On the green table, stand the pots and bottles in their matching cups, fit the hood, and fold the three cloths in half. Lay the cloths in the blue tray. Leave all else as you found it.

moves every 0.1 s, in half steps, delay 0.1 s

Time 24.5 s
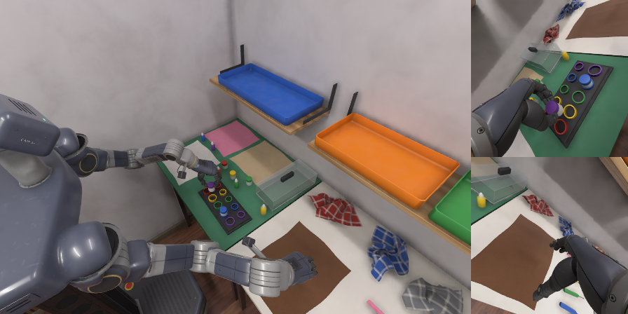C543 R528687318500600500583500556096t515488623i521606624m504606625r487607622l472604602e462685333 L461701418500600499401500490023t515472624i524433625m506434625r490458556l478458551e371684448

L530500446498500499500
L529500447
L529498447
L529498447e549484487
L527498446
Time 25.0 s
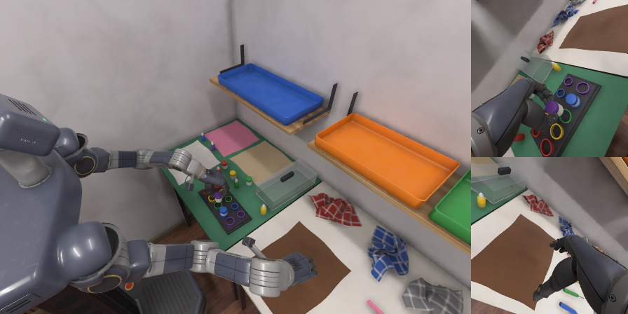C543 R528687318500600500583500556096t515488623i521606624m504606625r487607622l472604602e462685333 L469701403500600499401500490023t515472624i524433625m506434625r490458556l478458551e385682444

L527498446
L528498449
L526500453
L520506461
L515514470
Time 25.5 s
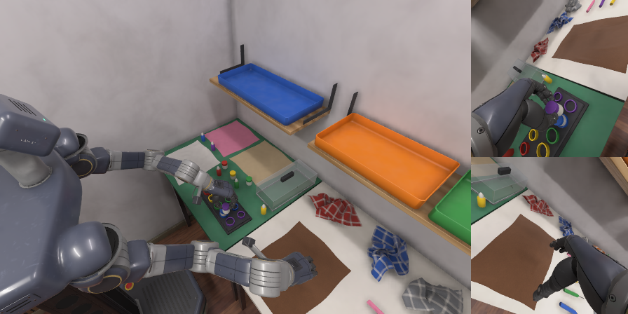C543 R528687317500600500583500556096t515488623i521606624m504606625r487607622l472604602e462685333 L478701389500600499401500490023t515472624i524433625m506434625r490458556l478458551e398678437

L507522481
L502528492
L498526499498500499500t500491498i499506498r500499499e490508502
L497520501
L497514501
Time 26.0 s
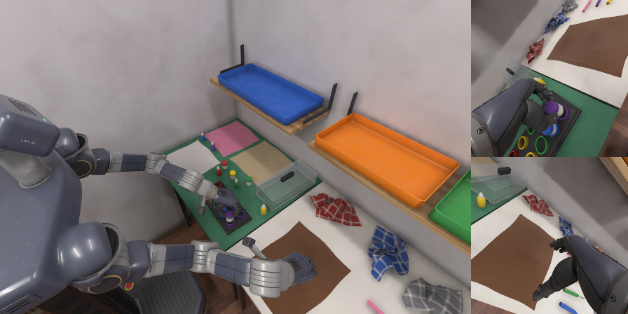C543 R528687317500600500583500556096t515488623i521606624m504606625r487607622l472604602e462685333 L480707384500600498401500490023t515472624i524434625m506434625r490458556l478458551e399679434

L497510501
L497504501
hold
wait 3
L497496501
hold
